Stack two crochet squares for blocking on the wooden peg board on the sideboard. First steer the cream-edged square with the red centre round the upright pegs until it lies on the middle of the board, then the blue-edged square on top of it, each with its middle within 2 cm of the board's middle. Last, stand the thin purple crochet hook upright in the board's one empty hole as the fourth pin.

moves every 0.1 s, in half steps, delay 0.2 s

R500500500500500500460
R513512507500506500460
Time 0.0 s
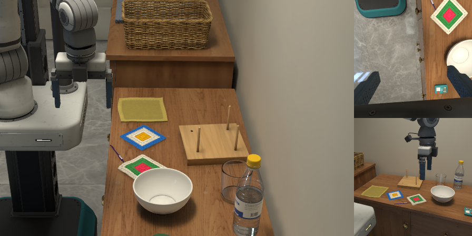C531 R450676558499600500600501505110e393593628

R533530517500514500460
R554550527500524500460
R570562535500530500460
R577570539499534498460
R580572540499534498461
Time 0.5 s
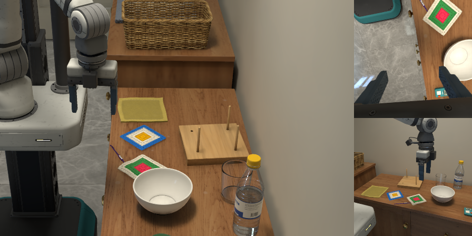C531 R457683562499600500600501493079e396594627

R577572539501534497500
R577572539502534499500
R577572539500536500500
R580572540499536498500
R575574538499534498500
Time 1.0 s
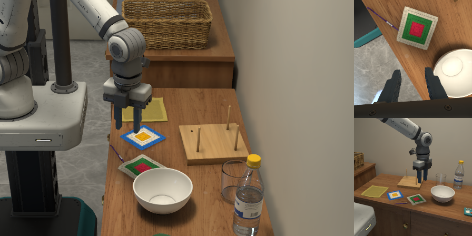C531 R477702572499600501593501464035e410598622

R566574532499532498500
R549572524499528498500
R530566516499524498500
R513546507499516498500
R505522503
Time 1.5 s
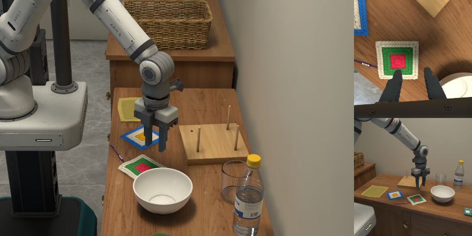C531 R493721580500600500579500439035e426607619

R501504502502502499500
hold
R499500498500500500500
hold
hold
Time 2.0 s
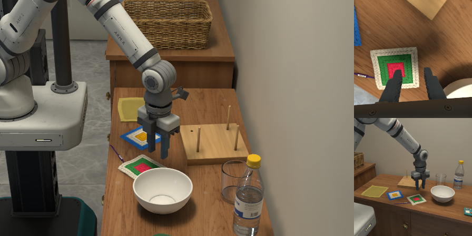C531 R494725581500600500576500435035e430609617

R497514497
R491540492500502500500
R488558487
R486562488500504500500
R488552489
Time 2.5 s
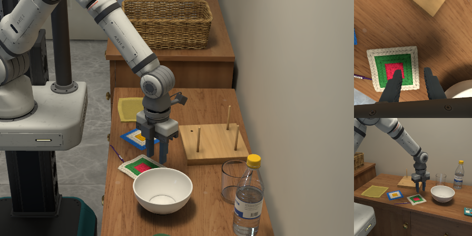C531 R493731580500600500576500434035e431610616

R489542491500502500500
R494526494
hold
hold
R497512499500500500465
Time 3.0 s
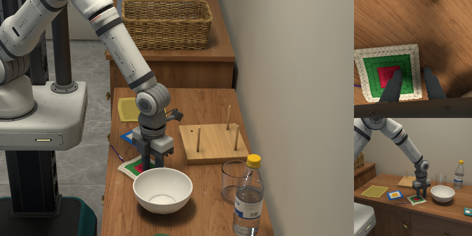C531 R491740578500600500574500433035e435615612

hold
hold
hold
hold
hold
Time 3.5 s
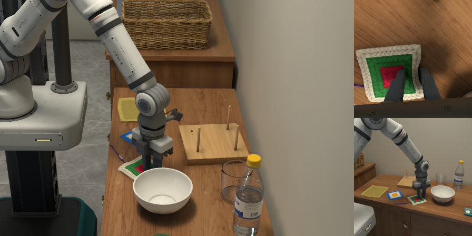C531 R490740578500600501574501433021e435615612

hold
hold
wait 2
R502482499
R502448499498498501500
R501412504
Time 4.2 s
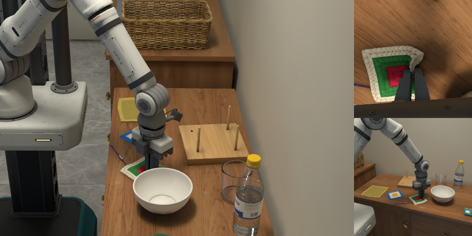C531 R491740578500600501574500433005e435615612

R501392510500496500500
R507392529500496500500
R517406553500496500500
R526434582500496500500
R531464601
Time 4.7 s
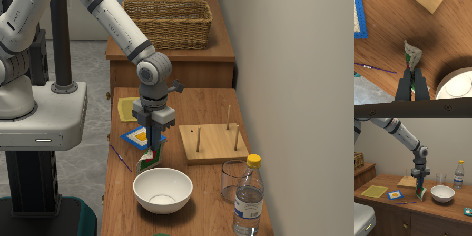C531 R491720580500600500576500435004e426606619

R538486610502496499500
R546496607502496499500
R562502598502496499500
R575504588500496500500
R585506570500496500500
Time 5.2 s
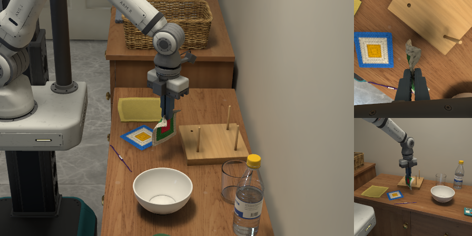C531 R501710607500600500578500437004e424603630

R584504554502496499500
R574504536502496499500
R560502525
R534502515
hold
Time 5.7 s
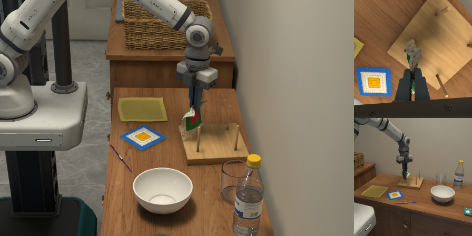C531 R521711621499600500580501440004e438610636

hold
hold
hold
hold
hold
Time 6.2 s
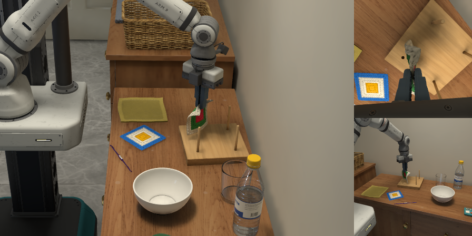C531 R524712623500600500580500440004e441612636

hold
hold
hold
hold
hold
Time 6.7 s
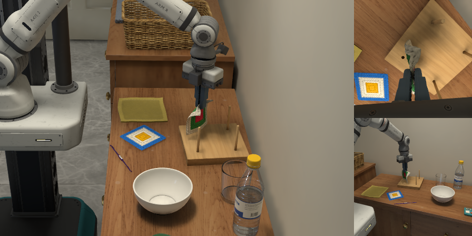C531 R524712623500600500580500440004e441612636

R500512500
R503526497
R513532490
R527528479
R532526475
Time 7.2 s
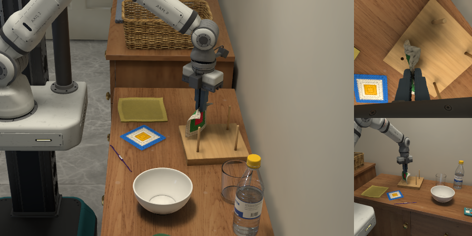C531 R524715622500600500580500440004e442613636

R534526475499498498500
R531526478
R529526478
R527526479
R526526482
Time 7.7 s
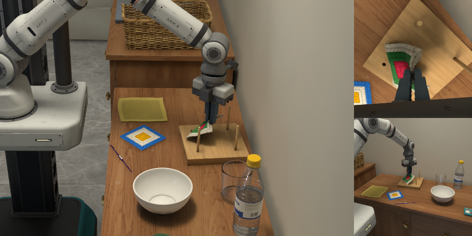C531 R532722617500600500580500440004e449620633

R522526485
R519524488
R510514493
R503504497
hold
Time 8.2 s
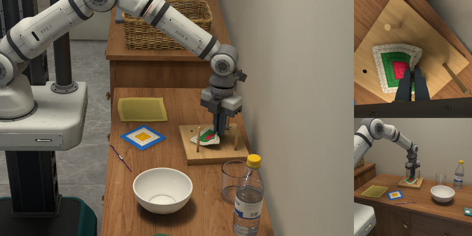C531 R538728612500600500580500440004e455628630

hold
R500500500500500500530
hold
hold
hold
hold
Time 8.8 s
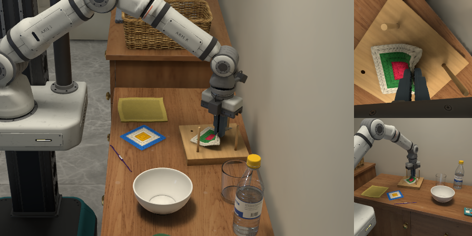C531 R538728612500600500580500440010e456628630

hold
hold
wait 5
R498496501
R492474500500502500500
R478452503500504500500
